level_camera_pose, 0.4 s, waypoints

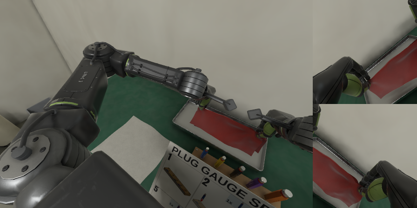R 363 390 236, 9 99 11, 52 -14 84, 0, tips 16 34 124, 21 49 125, 4 47 126, -12 47 122, -28 49 110. L 193 394 361, 8 99 11, -66 13 -74, 0, tips 16 -38 123, 21 -53 125, 4 -49 126, -13 -47 122, -28 -49 109. Base. Camera 581, 0 73 69, 100 0 0
R591597309509599511552486584000t500500500i500500500m500500500r500500500l500500500 L548599340508599511434513426000t500500500i500500500m500500500r500500500l500500500 B500500500

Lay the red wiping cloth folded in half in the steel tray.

R590599309508599511552486584000t500508498i500494498m500497498 L548600341t500495499i499504498m500504498
